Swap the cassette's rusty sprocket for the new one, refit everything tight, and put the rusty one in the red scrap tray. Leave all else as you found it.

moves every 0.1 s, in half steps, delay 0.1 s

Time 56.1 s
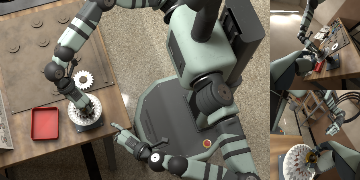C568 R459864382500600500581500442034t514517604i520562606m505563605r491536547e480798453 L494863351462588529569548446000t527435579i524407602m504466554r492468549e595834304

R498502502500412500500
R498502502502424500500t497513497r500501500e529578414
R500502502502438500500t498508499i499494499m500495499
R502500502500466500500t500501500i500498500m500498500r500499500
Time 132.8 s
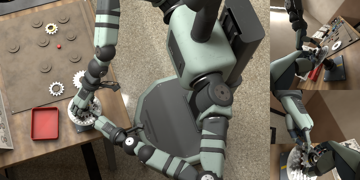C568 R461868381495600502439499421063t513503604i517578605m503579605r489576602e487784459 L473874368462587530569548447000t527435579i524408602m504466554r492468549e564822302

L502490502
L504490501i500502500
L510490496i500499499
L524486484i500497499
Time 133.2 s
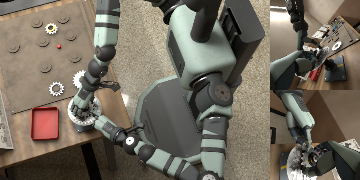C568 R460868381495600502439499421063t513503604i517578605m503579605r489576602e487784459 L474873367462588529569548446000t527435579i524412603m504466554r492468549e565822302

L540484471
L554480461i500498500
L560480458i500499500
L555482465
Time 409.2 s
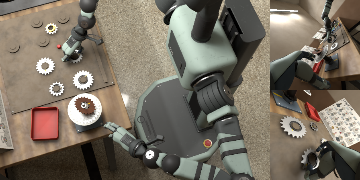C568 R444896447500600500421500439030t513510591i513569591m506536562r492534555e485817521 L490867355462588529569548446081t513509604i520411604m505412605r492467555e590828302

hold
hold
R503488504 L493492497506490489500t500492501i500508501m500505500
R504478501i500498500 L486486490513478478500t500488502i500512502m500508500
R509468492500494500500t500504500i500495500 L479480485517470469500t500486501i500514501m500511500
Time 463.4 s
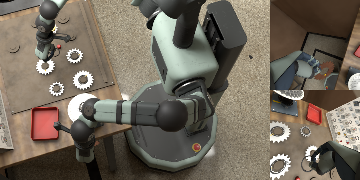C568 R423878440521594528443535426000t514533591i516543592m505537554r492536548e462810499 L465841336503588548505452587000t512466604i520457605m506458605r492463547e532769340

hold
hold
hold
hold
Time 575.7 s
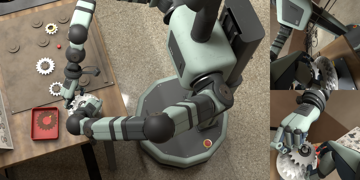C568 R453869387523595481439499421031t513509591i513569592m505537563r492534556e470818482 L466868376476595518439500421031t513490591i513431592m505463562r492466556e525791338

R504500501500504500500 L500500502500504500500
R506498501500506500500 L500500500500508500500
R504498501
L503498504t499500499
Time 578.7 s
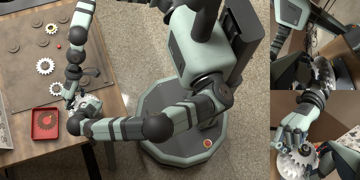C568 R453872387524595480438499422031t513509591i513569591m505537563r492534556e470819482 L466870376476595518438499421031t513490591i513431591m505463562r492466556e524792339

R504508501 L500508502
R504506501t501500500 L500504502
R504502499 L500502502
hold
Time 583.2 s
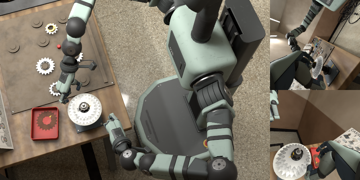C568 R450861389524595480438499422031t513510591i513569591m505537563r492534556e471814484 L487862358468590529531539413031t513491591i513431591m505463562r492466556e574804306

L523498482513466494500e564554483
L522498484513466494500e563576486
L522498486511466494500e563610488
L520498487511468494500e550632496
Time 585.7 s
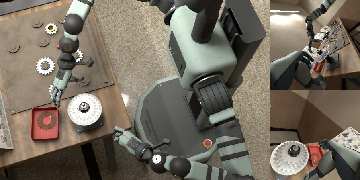C568 R445861396523595480438499422081t513475595i518604595m503604597r490603595e471816490 L495862350462588529570548447031t513491591i513431591m505463562r492466556e595843304

R446516578502520502500t500506503i500488507r500494504
R452524569505538503500t500505502i500494503r500494503 L502500502
R461530557509552503500t500507503i500495503m500496502
R464536552511564502500t500505502i500504498m500504497r500499500
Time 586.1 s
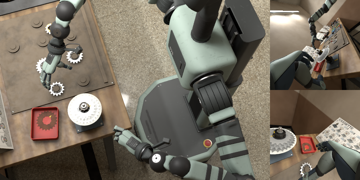C568 R433866412518596479423500436081t513483600i517592602m503593603r490593600e473818499 L495862351462588529570548446031t513491591i513431591m505463562r492466556e595844305

R466540550511566504500t500508503i500501499m500503498r499500500
R466542550509566505500t500496498i500497501m500498501r500499501e494510487
R465544548509566503500t500498499e490512473
R465546548511566502500t500499500i500499501m501500500
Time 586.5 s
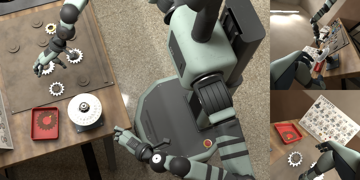C568 R424875423505598479402501481081t513487602i517590604m503594603r489592601e472819497 L495862350462588529570548446031t513491591i513431591m505463562r492466556e595843305

R467544546511564504500t500507502i500498500m500501499e490490449
R471542543511560504500t500501500i500502499m500499501e492478438
R476530536509548503500t500501500i500501500m500499501e495480442
R482520527504536501500t500498500i500503499m500498501e497488454
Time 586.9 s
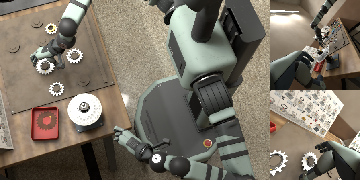C568 R417885433495599487404499527081t513490602i517588604m503593604r490591602e471816486 L495862350462588529570548447031t513491591i513431591m505463562r492466556e595844305

R492510515502518502500
hold
hold
R502500502500500500500
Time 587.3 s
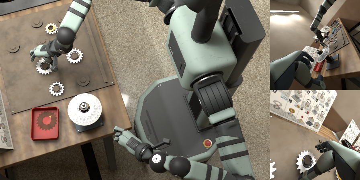C568 R415887435493599489407498538081t513488603i517590603m503592604r490591602e470815483 L495862350462588529570548446031t513491591i513431591m505463562r492466556e595844305

R502502502
R500512502
R500522500e498504490
R500526500e498502486
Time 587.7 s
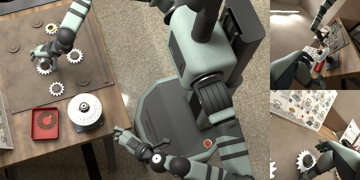C568 R415888435493599489407498538081t513488603i517590603m503592604r490591602e470816482 L495862350462588529570548446031t513491591i513431591m505463562r492466556e595844305

R500524500e498504488
R502522500
R502516502
R500512502
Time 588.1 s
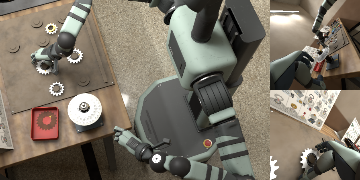C568 R414893435493599489407498538081t513488603i517590603m503592604r490591602e470817480 L495862350462588529570548447031t513491591i513431591m505463562r492466556e595844305

R500510502
R502506502
hold
Rm500499501
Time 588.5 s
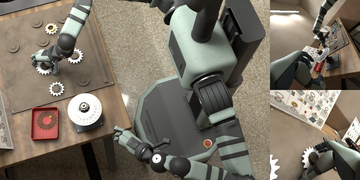C568 R414895435493599489407497538081t513488603i517590603m503592604r490591602e470818480 L495862350462588529570548446031t513491591i513431591m505463562r492466556e595844305

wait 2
R502500502m500498501
R503498504
Rm500498501
R502498502
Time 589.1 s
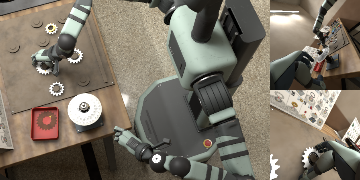C568 R414895435493599489407497538081t513488603i517590603m504591605r490591602e470818480 L495862350462588529570548446031t513491591i513431591m505463562r492466556e595844304

R502498502
hold
Rt500502501i500499501m500496501r500497500
Rt500505502i500496502m500494501r500494500
Rm500494500r500495500
Rt500504501i500496501r500495500
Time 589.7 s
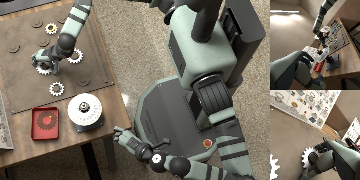C568 R414895435493599489407497538081t513492604i517588605m504588605r490586602e470817480 L495862350462588529570548446031t513491591i513431591m505463562r492466556e595844305

Rt500503501i500496501m500495500r500494500
Rt500506500i500496500m500495500r500494500
Ri500495500m500494500r500494500
Rr500494500
Rt500498500m500494500r500499500
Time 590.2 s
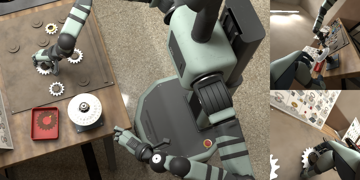C568 R414895435493599489407498538072t513497604i517581605m504583605r490579602e470817480 L495862350462588529570548446031t513491591i513431591m505463562r492466556e595844305

Ri500501500
Rt499502500i501500500m500499500r500499500
Rt500508501i500497501m500499501
Rt500509501i500496501m500498501
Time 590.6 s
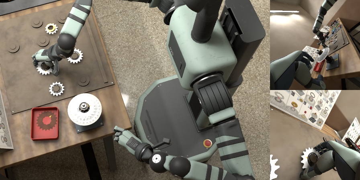C568 R414895435493599489407497538073t513495604i517581605m504581605r490578602e470817480 L495862350462588529570548446031t513491591i513431591m505463562r492466556e595844305

Rr500498500
Rm500497500
hold
hold
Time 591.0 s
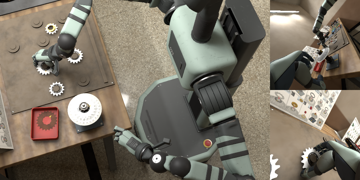C568 R414895435493599489407497538071t513497605i518580606m504581605r489578602e470817480 L495862350462588529570548446031t513491591i513431591m505463562r492466556e595844305

R502498502
R502496502
hold
hold
hold
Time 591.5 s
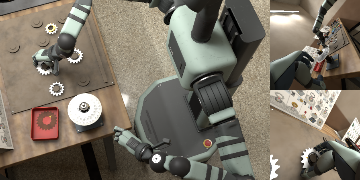C568 R414895435493599489407498538071t513497605i518580606m504581605r489578602e470817480 L495862350462588529570548446031t513491591i513431591m505463562r492466556e595844305

hold
hold
R501498504
hold
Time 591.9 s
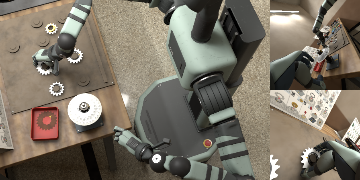C568 R414895435493599489407498538070t513498605i518580606m504581605r490577602e470817480 L495862350462588529570548446031t513491591i513431591m505463562r492466556e595844305

hold
R500498502t499506500r500498501
hold
hold
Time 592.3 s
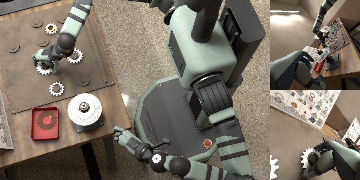C568 R414894435493599489407498538070t513498604i518580606m504581605r489577602e470817480 L495862350462588529570548446031t513491591i513431591m505463562r492466556e595844305

R503496504494500503500i500497500r500499500
R503494504490500504500t499505501
R503496504492500503500
Rt500505501
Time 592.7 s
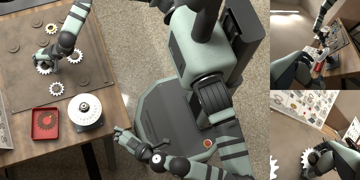C568 R414894435491598485407498538070t512498604i518580605m504580605r489576602e470817483 L495862350462588529570548446031t513491591i513431591m505463562r492466556e595844305

hold
Rt501505501
hold
Ri500498500m500499500
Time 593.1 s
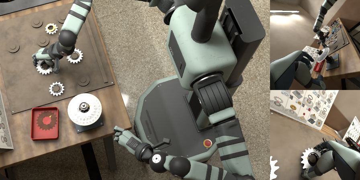C568 R414894435491598484407498538070t512498604i518580605m504580605r489576602e470817483 L495862350462588529570548447031t513491591i513431591m505463562r492466556e595844305

hold
hold
hold
hold
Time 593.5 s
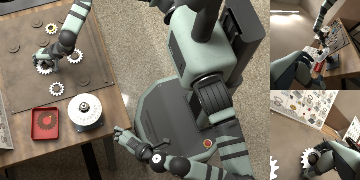C568 R414894435491598484407498538070t513498605i518581605m504580605r489576602e470817483 L495862350462588529570548446031t513491591i513431591m505463562r492466556e595844305

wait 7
R500496502
R501492504496500501500
R503486504494500501500
R503482504494500501500
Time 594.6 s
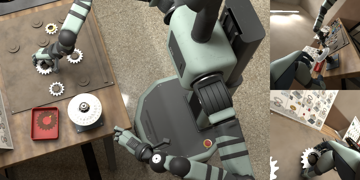C568 R414893435491598483408498538070t513498605i518581605m504580605r489576602e470817485 L495862350462588529570548446031t513491591i513431591m505463562r492466556e595844305

R502480502492500501500
R500478502490500500500
R500480502490500500500
R501482504492500501500
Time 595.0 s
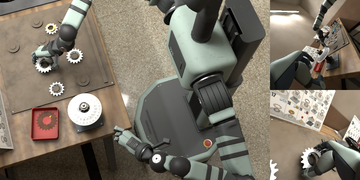C568 R414889435491597477407500538070t513498605i518581605m504580605r489576602e471815489 L495862350462588529570548446031t513491591i513431591m505463562r492466556e595844305

R503486504t501504501i499497501
R502490502496500501500
hold
hold
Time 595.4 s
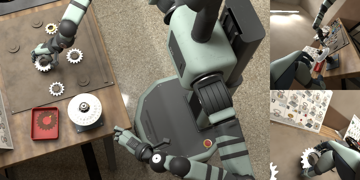C568 R414886435490596473407501538070t513498605i517581605m503580605r489576602e472814491 L495862350462588529570548446031t513491591i513431591m505463562r492466556e595844305

hold
R502496502
R504494501500496500500
R504492499500494500500
R504492497500494500500
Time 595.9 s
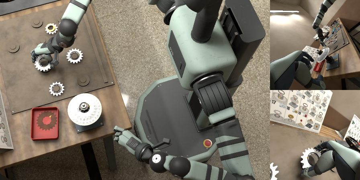C568 R415886435491596473407501536070t513498605i517581606m503580605r489576602e472814492 L495862350462588529570548446031t513491591i513431591m505463562r492466556e595844305

R506490497500492500500
R509486494500488500500
R511482492500484500500
R511478490498480500500
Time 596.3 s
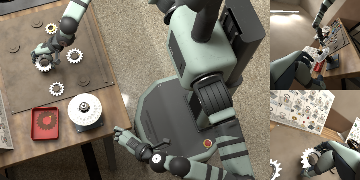C568 R416883433493596472404501529070t513498605i517581606m503580605r489576602e473812493 L495862350462588529570548446031t513491591i513431591m505463562r492466556e595844305

R514474488498476500500
R518470485500472498500
R519466481500466498500e507494519
R522462476498462500500e507496519
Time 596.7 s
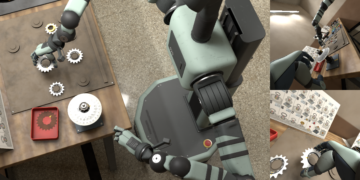C568 R419878430499596471400502510070t513498605i517581606m503580605r489576602e475810498 L495862350462588529570548446031t513491591i513431591m505463562r492466556e595844305

R526460473498458500500e508490515
R529456469500454498500t499504500i500497500e508488509
R532456462500450498500e505490503
R536456458498446498500
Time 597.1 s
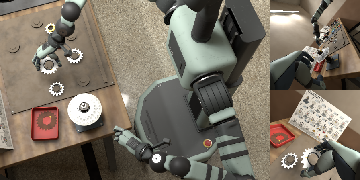C568 R424870424508596472402503481070t513498605i517581605m503580605r489576602e476808501 L495862350462588529570548446031t513491591i513431591m505463562r492466556e595844305

R539458453498444498500
R543462453500442498500
R546464448500440498500
R548468446498440498500
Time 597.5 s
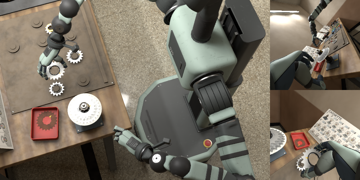C568 R434860412522595479422504437070t512498604i517581605m503580605r489576602e477804496 L495862350462588529570548446031t513491591i513431591m505463562r492466556e595844304

R548476444498442498500
R550480443498442498500
R550484445498442498500
R546488448498446498500
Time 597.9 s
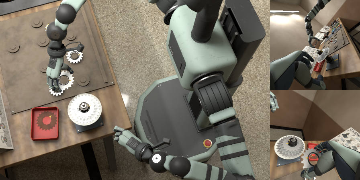C568 R445855400530595490458503410070t512498604i517581605m503580605r489576602e475802485 L495862350462588529570548446031t513491591i513431591m505463562r492466556e595844304

R545492450500450498500
R541496455500452500500
R540498457498456500500
R534502462498462498500
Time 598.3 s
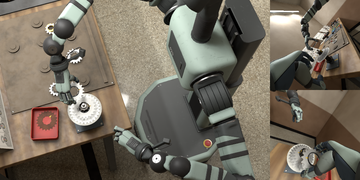C568 R453854390532595500491504400070t512498604i517581605m503580605r489576602e475800473 L495862350462588529570548446031t513491591i513431591m505463562r492466556e595844305

R530510471500466498500
R523518478500472500500
R514522488500484500500
R508524497
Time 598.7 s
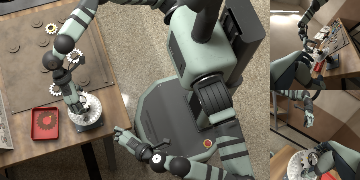C568 R460857382532594509519503402070t512498604i517581605m503580605r489576602e477802460 L495862350462588529570548447031t513491591i513431591m505463562r492466556e595844304

R504520501t501504501
R503516504
R502512502
R502508502
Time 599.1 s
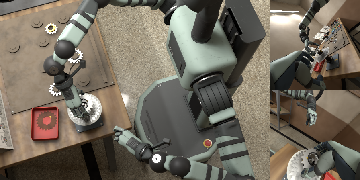C568 R460862382532594509519503402070t513498605i517581605m503580605r489576602e476804460 L495862350462588529570548446031t513491591i513431591m505463562r492466556e595844304

R502506502
R501504504
hold
hold
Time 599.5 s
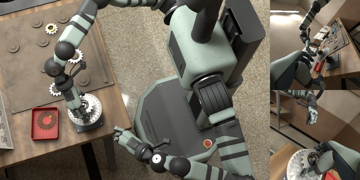C568 R460863382532594509519503402070t513498605i517581605m503580605r489576602e475804460 L495862350462588529570548446031t513491591i513431591m505463562r492466556e595844304

hold
R503504504500500502500e497510496
R505508503
R503508504500502502500
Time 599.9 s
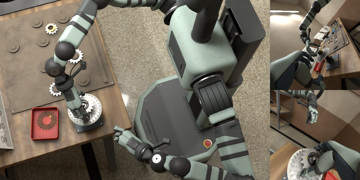C568 R460864382531595510519504402070t513498605i517581605m503580605r489576602e475805460 L495862350462588529570548447031t513491591i513431591m505463562r492466556e595844304

R503506504
R503506504
R502506502
hold
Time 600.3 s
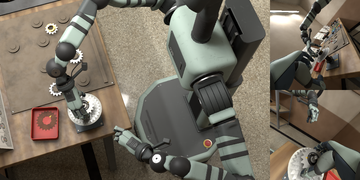C568 R460866382531595510518504402070t513498605i517581605m503580605r489576602e475806460 L495862350462588529570548446031t513491591i513431591m505463562r492466556e595844304

hold
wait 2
R501500506
R501500506500498502500
hold
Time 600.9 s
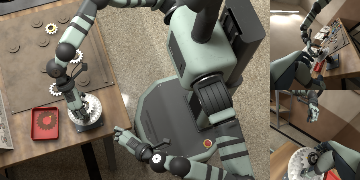C568 R460866382530595510518504402070t513498605i517581605m503580605r489576602e475806460 L495862350462588529570548446031t513491591i513431591m505463562r492466556e595844304

R502498502
hold
R503500504498504500500
R503500504498506500500
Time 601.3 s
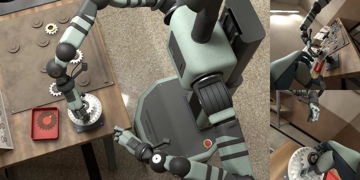C568 R460867382530595509518504402070t513498605i517581605m503580605r489576602e475806461 L495862350462588529570548447031t513491591i513431591m505463562r492466556e595844304

hold
R500500502
R500500502500498500500
R502498502500496500500
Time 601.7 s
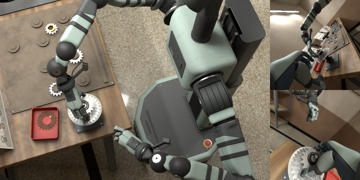C568 R460867382530595509517504402070t513498605i517581605m503580605r489576602e474806461 L495862350462588529570548446031t513491591i513431591m505463562r492466556e595844304

R502498502500496500500
hold
hold
R503498504500502500500
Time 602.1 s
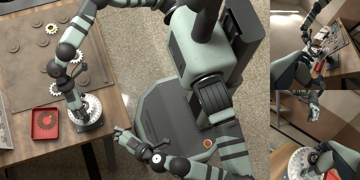C568 R460867382530595509519504402070t513498605i517581605m503580605r489576602e475806461 L495862350462588529570548447031t513491591i513431591m505463562r492466556e595844304

hold
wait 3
R501500504
R501502504
hold
